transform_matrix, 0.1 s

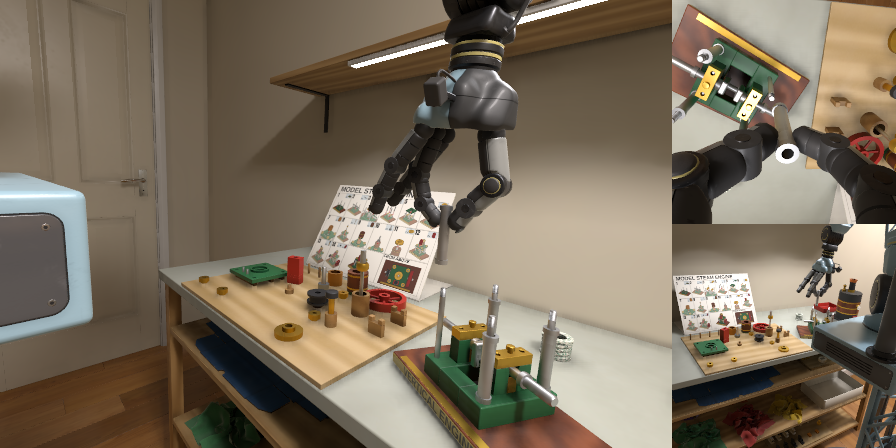R 555 -165 1054, 2 10 -100, 3 99 10, 8, tips 0 -16 175, 30 95 176, 0 15 177, -30 108 170. Camera 132 -349 1096, 73 66 -15, 68 -74 5
matrix: -0.999 0.031 0.017 0.555 0.032 0.995 0.095 -0.165 -0.014 0.096 -0.995 1.054; gripper: 0.008; thumb: 0.000 -0.016 0.175; index: 0.030 0.095 0.176; middle: 0.000 0.015 0.177; ring: -0.030 0.108 0.170

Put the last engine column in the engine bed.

matrix: -1.000 0.019 0.015 0.554 0.021 0.996 0.090 -0.173 -0.013 0.091 -0.996 1.035; gripper: 0.000; thumb: 0.000 0.013 0.159; middle: 0.000 -0.029 0.149; ring: -0.030 0.109 0.170
